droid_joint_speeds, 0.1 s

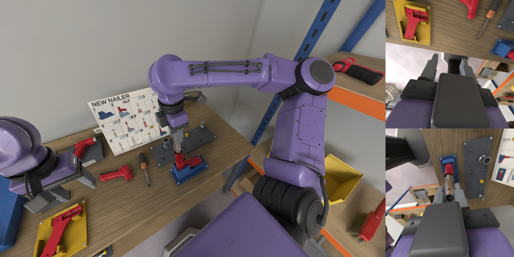R joints 139 50 69 119 -20 -111 13, 386 -161 285, 0 0 -100, 100 -5 0, 26. L joints 142 43 59 119 -25 -98 90, 399 142 252, 2 1 -100, -6 -100 -1, 56. Torso joints 705. Base. Head -34 46. Camera 117 -46 622, 57 -39 -72, -57 -82 0

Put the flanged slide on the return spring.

[-0.04, 0.01, -0.02, 0.04, -0.08, 0.06, -0.02, 1.00, 0.00, 0.00, 0.00, 0.00, 0.00, 0.00, 0.00, 0.41, 0.000, 0.000, 0.000, 0.00, 0.00, 0.00]
